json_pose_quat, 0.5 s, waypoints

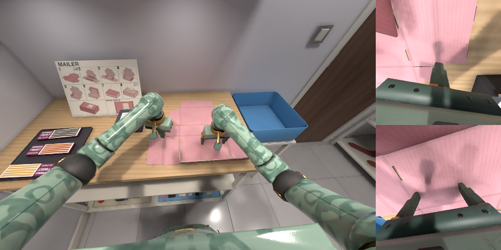R 478 -159 16, 15 0 -99, 3 100 0, 95. L 517 86 43, 8 -4 -100, 29 96 -1, 0. Base. Head -5 49. Camera 134 -6 544, 66 -5 -75, -8 -100 0
{"right": {"position": [0.478, -0.159, 0.016], "rotation": [0.075, 0.015, 0.997, -0.001], "gripper": 0.095}, "left": {"position": [0.517, 0.086, 0.043], "rotation": [0.044, 0.145, 0.988, -0.013], "gripper": 0.000}, "base": [0.000, 0.000, 0.000], "head": [-0.081, 0.851]}

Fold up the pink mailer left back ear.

{"right": {"position": [0.476, -0.158, 0.005], "rotation": [0.071, 0.010, 0.997, 0.005]}, "left": {"position": [0.563, 0.097, 0.025], "rotation": [0.040, 0.006, 0.999, -0.001]}}
